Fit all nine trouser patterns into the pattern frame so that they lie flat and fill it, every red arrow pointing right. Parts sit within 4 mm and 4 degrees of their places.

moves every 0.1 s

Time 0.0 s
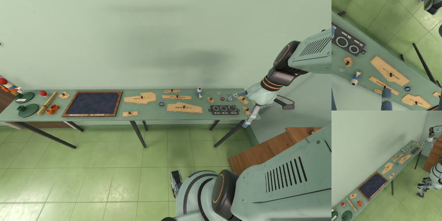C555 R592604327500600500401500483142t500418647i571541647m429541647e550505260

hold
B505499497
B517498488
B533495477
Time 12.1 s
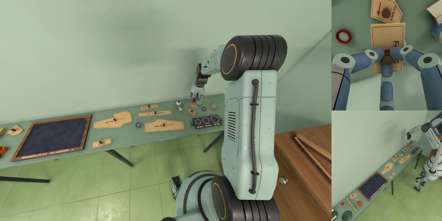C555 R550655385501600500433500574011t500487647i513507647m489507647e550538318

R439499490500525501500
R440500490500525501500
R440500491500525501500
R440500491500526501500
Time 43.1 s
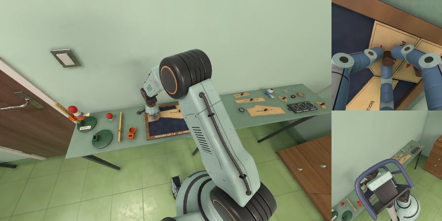C555 R478671361500600501498499600017t500485647i515508647m485508647e511544312

Ri505503500m495503500
Ri503502500
Rt500499500
R500497500
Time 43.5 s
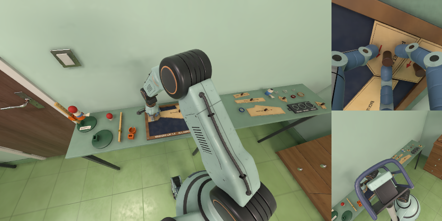C555 R478671361500600501498499600027t500478647i519511647m481511647e511544312

R500493500m501500500
R502486501t500489500i510506500m491506500
R505477501499501500500t500486500i512507500m488507500
R513472504499503500500
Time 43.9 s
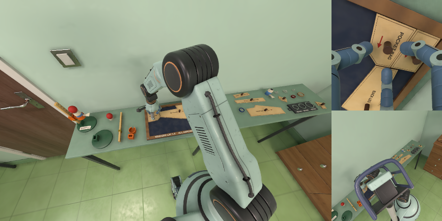C555 R479663362500600500499500600048t500467647i528516647m473516647e513541310

R526474507500505500500
R540481511500508500500
R551489515500510500500
R557496517500512500500
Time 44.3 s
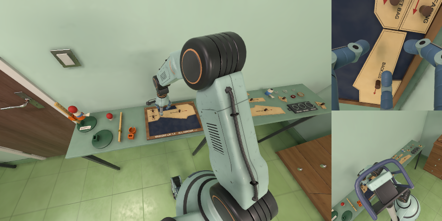C555 R498656367500600500511500599055t500465647i531517647m469518647e522534309

R560499517500512500500
R561499517500512499500
R561500517500512499500
R561501517500512499500
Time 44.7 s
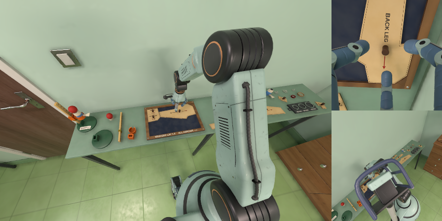C555 R521656373500600500528500596055t500465647i531518647m469518647e535533312

R560501517500512500500
R560500517500512500500
R560500517500512499500
R560500517500512499500
